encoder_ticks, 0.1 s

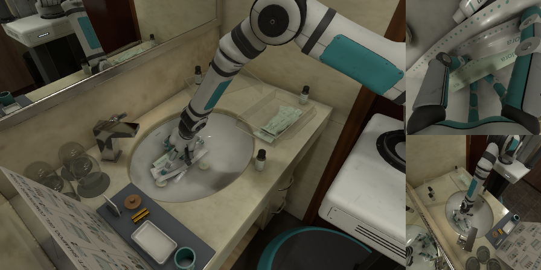R joints -12 61 92 -69 6 81, 708 107 679, 43 -1 -90, 90 -2 44, 45, tips 0 -31 147, 107 -35 134, 17 25 147, -17 25 147, -105 -34 136. Torso joints 643. Base. Camera 149 565 1416, 50 -54 -68, -76 -65 -4
1917,2740,3091,1259,2117,2970,45,0,-31,147,107,-35,134,17,25,147,-17,25,147,-105,-34,136,643,0,0,2048

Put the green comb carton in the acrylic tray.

1917,2716,3108,1316,2120,2914,31,0,-18,143,101,-33,138,11,15,143,-11,15,143,-100,-32,140,643,0,0,2048
